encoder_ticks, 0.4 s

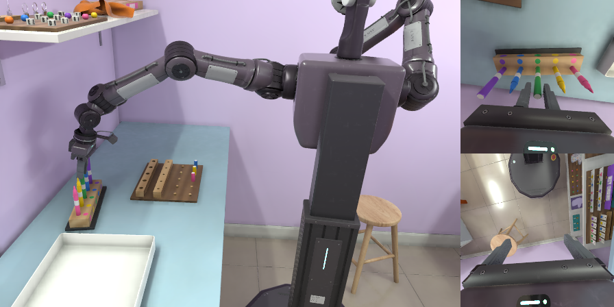R joints 144 2 -133 118 -32 33 -158, 375 -3 243, 0 0 -100, 0 100 0, 110. L joints 57 120 -122 54 -33 36 147, -93 835 142, -4 20 -98, -98 -20 0, 25. Torso joints 771. Base. Camera -1087 207 730, 90 11 -42, 14 -99 5
3690,2065,540,3386,1685,2423,253,110,2699,3409,660,2657,1677,2459,3726,25,771,0,0,2048

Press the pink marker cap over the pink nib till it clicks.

3690,2065,540,3386,1685,2423,253,110,2687,3421,678,2670,1672,2454,3723,38,771,0,0,2048
